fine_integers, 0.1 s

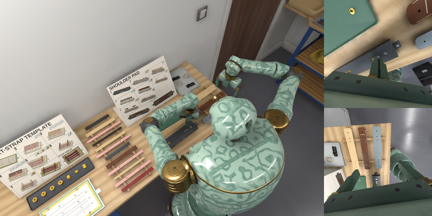R 394 -284 245, 0 0 -100, -94 -34 0, 110. L 391 -40 65, -14 10 -99, -58 -82 -1, 2. Base. Camera -149 390 1277, 50 -24 -84, -47 -88 -3
39375,-28395,24476,-25678,18027,-18,11000,39131,-4003,6452,-29287,9330,2504,246,0,0,0

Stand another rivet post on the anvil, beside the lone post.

39378,-28355,24488,-25679,18026,-22,11000,38898,-4073,5200,-29296,9200,2554,0,21,-8,2
